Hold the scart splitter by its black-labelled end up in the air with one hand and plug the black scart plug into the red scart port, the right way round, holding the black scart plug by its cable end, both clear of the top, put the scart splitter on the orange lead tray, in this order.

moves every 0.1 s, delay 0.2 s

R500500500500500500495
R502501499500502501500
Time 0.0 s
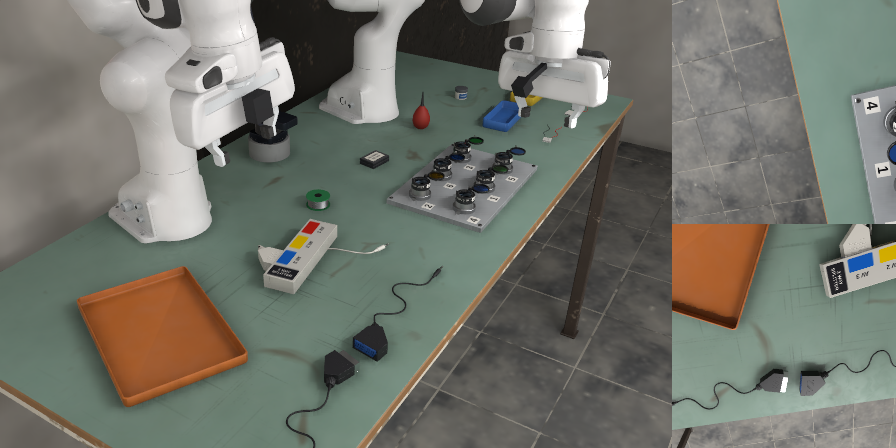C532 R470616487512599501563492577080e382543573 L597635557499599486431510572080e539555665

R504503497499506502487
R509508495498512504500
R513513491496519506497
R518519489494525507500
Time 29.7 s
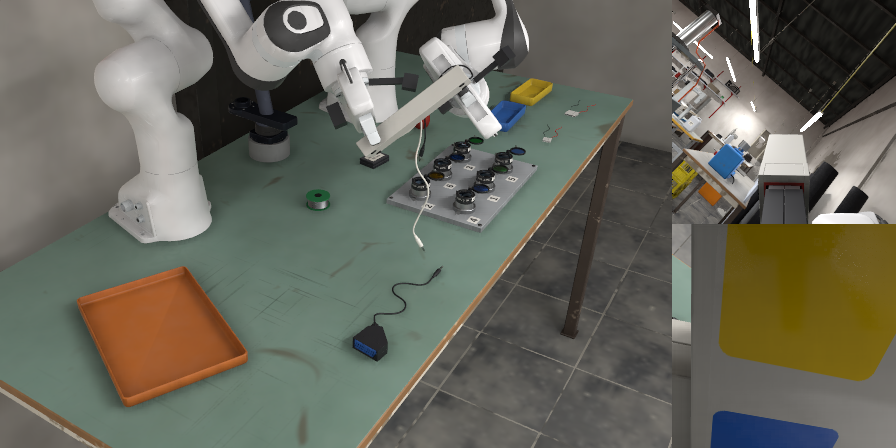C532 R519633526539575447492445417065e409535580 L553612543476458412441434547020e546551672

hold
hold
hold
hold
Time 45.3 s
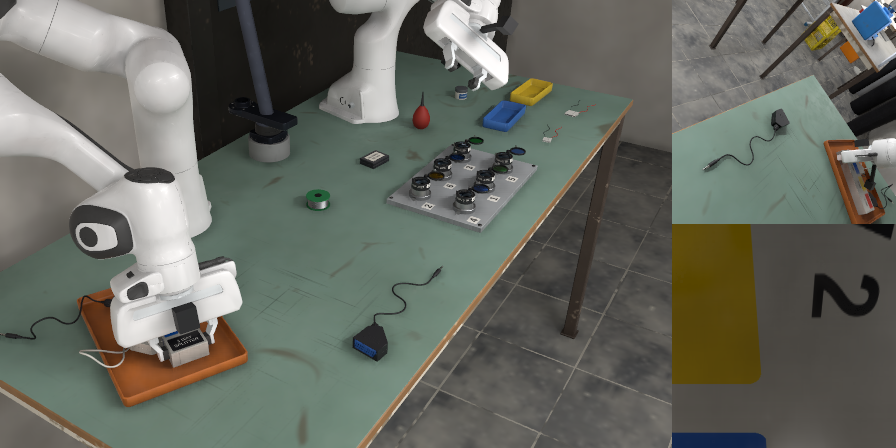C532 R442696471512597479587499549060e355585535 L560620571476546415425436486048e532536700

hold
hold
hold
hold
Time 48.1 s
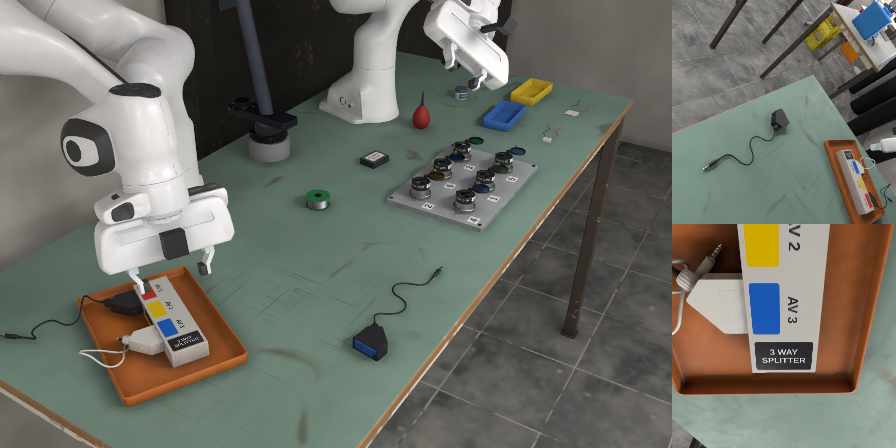C532 R441665474512597478587500549080e356568557 L560620571476546415425436486048e532536700

hold
hold
hold
hold
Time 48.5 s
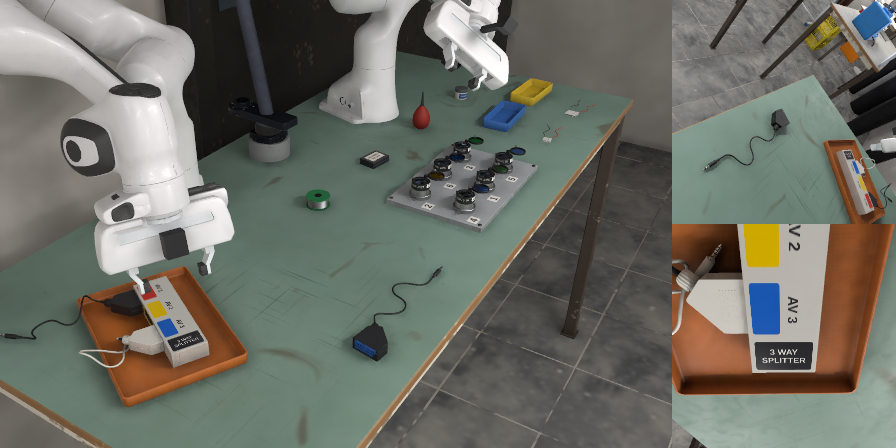C532 R441665474512597478587500549080e356568557 L560620571476546415425436486048e532536700

hold
hold
hold
hold
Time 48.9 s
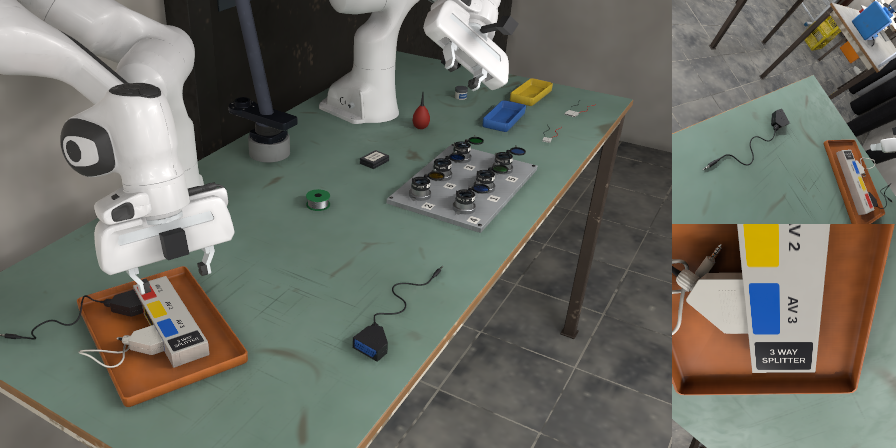C532 R441665474512597478587500549080e356568557 L560620571476546415425436486048e532536700

done
